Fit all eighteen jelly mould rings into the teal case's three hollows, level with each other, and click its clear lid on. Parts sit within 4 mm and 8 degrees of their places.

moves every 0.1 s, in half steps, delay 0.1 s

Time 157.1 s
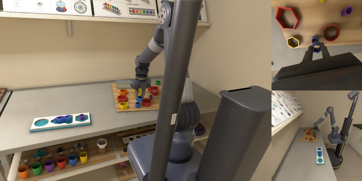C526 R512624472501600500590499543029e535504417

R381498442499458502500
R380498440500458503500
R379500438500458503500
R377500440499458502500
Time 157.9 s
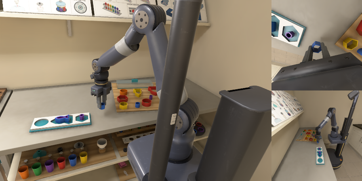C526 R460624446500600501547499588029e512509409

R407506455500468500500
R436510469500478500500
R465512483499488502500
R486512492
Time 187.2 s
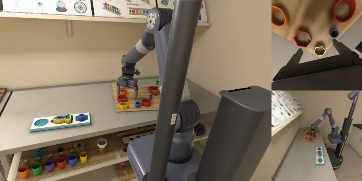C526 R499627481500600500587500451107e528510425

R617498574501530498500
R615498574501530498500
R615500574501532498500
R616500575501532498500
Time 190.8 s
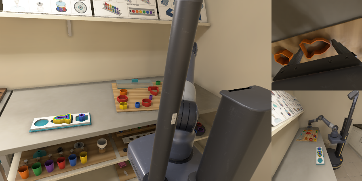C526 R587636537500600500522500403098e568544461

R501498498500500500497
hold
R498498499500500500497
hold
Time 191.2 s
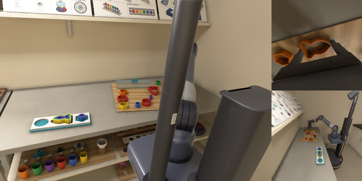C526 R587636537500600500522500403094e568544461

hold
hold
R496486495500496500500
R488468489500490500500
R465452476502474501500
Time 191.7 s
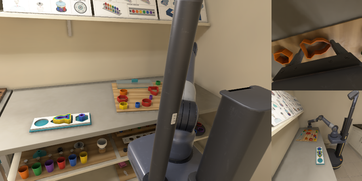C526 R586634537500600500525500403093e568544461

R440444460500454500500
R415454443501434498500
R398476433500418500500
R388492426500410500500
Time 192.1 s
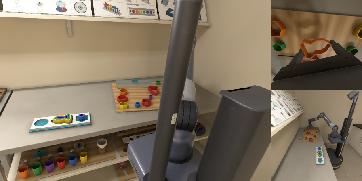C526 R572625527500600501560500420093e561530453

R385498426498410499500
R385498426498410499500
R385498426499408502500
R388498426499410502500
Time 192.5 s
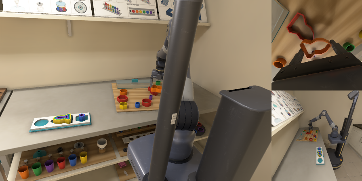C526 R546624512501600500597499477093e549519442

R388498426500410500500
R385500426500408500500
R385500426497408500500
R387498427497410500500
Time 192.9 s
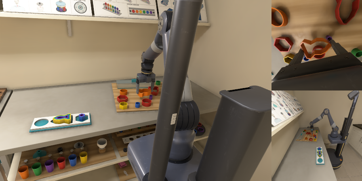C526 R522624496501600501589499545093e539512433

R387498427499410502500
R387500427499408502500
R387500427499408502500
R387498427499410502500
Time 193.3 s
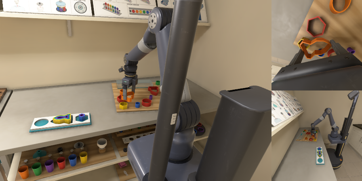C526 R497625480501600500540500592093e528509425

R385498426499408502500
R387498427499410502500
R386498429499410502500
R384498428499408502500
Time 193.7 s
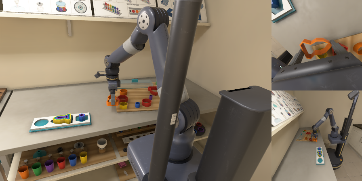C526 R472624464501600500472500596093e518510418

R387500427499408502500
R387498427499408502500
R386498429499408502500
R384498428499410502500
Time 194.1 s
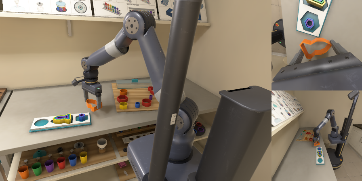C526 R447624448501600500417501555093e506514412

R387498427499410502500
R398500433499416502500
R407504440499424502500
R434508458499446502500
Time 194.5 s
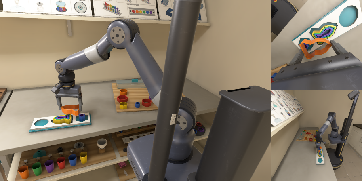C526 R423625433501600500400501494093e492521407

R459512474500466503500
R481512488500484503500
R495510496
hold
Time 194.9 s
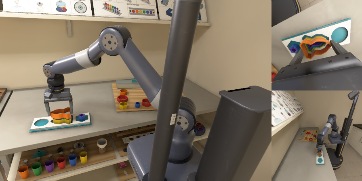C526 R415627428501600500404501471093e485527404

hold
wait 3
R504500501
hold
hold
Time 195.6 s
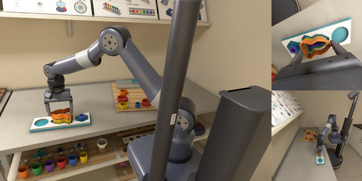C526 R415628428500600500404500471093e485527404

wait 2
R504502498
R505506496
R502508497
R501508498
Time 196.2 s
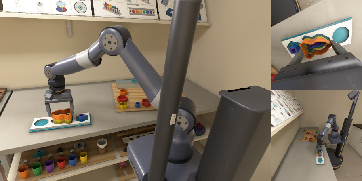C526 R416629428500600500404500471093e485527404

R502508501
R503508500
R503508500
R501508498
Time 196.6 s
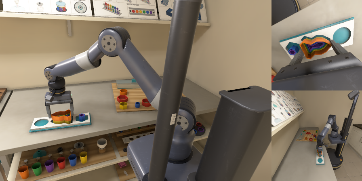C526 R415631428500600500404500471093e484528404

R501508498
R501506498
R503506500
R502508501
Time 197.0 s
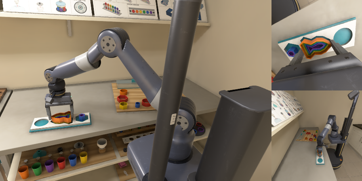C526 R415633427501600500404500471093e484529405

R502510501
R503508500
R503508500
hold
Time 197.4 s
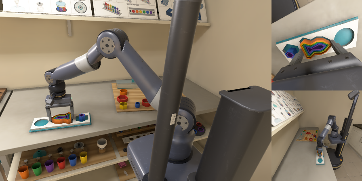C526 R415635428501600500404500471093e483530405

hold
hold
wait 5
R503498500500498500509
hold
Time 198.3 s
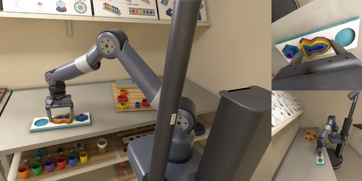C526 R415636428501600500404500471093e483530405

hold
hold
R501494498
R501480498
R504464501502502501500
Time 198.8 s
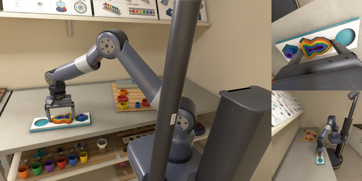C526 R415636428501600500404501471102e483530405

R512456507502504501500
R527462518500508500500
R549476537500518500500
R573492555500528500508
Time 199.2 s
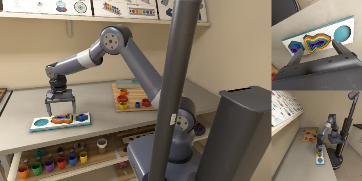C526 R418628429500600500404500474102e487525405

R596498572500536500500
R607498581500540500500
R612498584500542500500
R612498584500542500500
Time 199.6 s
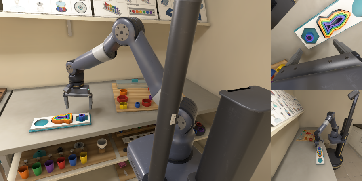C526 R437627444500600500400500499110e498518411

R612500587501542498500
R614500588501542498500
R613498586500542500500
R612498584500542500500
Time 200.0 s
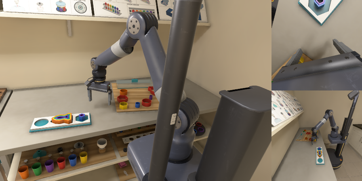C526 R461627463500600500405500531110e510514419

R614498588501544498500
R612498587501542498500
R615498587501542498500
R612500584501542498500
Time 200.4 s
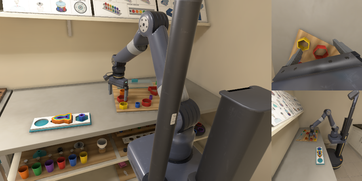C526 R485627482500600500420500560110e521513427

R612500587501544498500
R612500587500542500500
R612498587500542500500
R614498588501542498500
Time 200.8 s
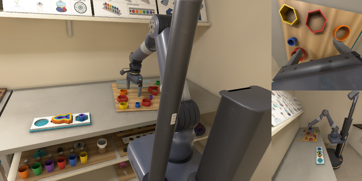C526 R509627501500600500442500582110e531516437

R612498587501542498500
R607500581500540500500
R597502574500536500500
R580506560501530498500
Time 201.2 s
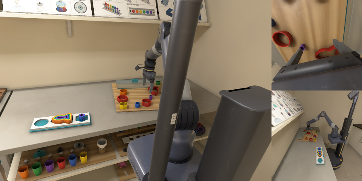C526 R533627519499600499471500596110e542524447

R549510537501520498500
R526512519503510500500
R510512507503504500500
R503508502
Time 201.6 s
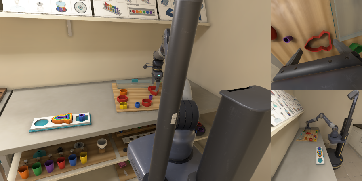C526 R546629529500600500487500599110e548530454

hold
R500498497
hold
hold
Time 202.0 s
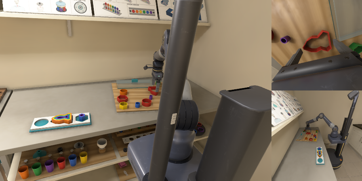C526 R546630529500600500488500599110e548531454

hold
hold
R500498497
R498498496
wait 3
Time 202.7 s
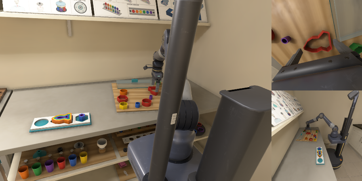C526 R546630529500600500487499599110e548531454

R501508498
R498516499
R498522499
R501524498
R501518498
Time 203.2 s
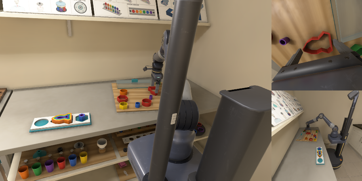C526 R545633529500600500487500599110e547532455

R501508498500500500497
R500502497
R501500498500500500497
hold
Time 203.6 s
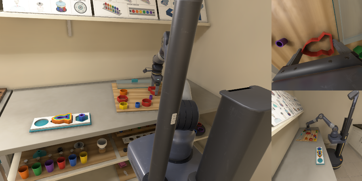C526 R545636529500600500487500599107e547533456

R501498498500500500497
hold
R500496497
R493482492500502500500
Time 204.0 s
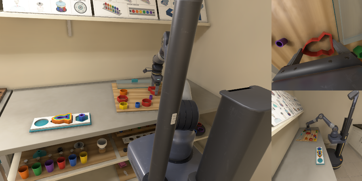C526 R545636529500600500487500599102e547533456

R484464485500506500500
R460450467500512500500
R435444446500520500500
R413460429500526500500
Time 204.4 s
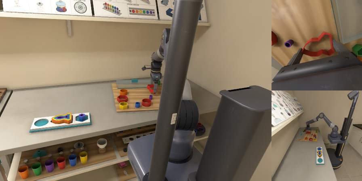C526 R541630526500600500492500600102e545528452

R399482418500530500500
R389494411500534500500
R389496411499534502500
R391498412499534502500
